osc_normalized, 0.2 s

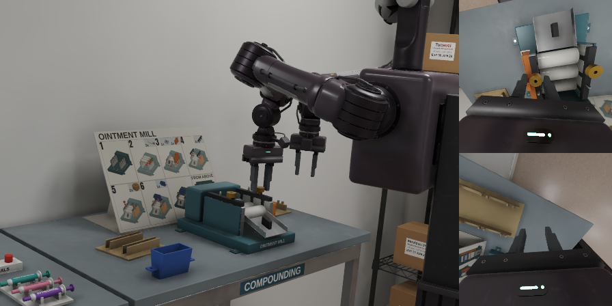R 460 -359 151, 0 0 -100, -95 -32 0, 40. L 463 -76 144, 0 0 -100, 43 90 0, 33. Base. Camera -428 1528 549, 52 -84 -17, -84 -54 8

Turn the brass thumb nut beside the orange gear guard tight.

[0.000, 0.000, 0.000, 0.000, 0.000, 0.000, 0.28, -0.001, -0.003, 0.002, -0.012, -0.002, 0.003, 0.67, 0.000, 0.000, 0.000]
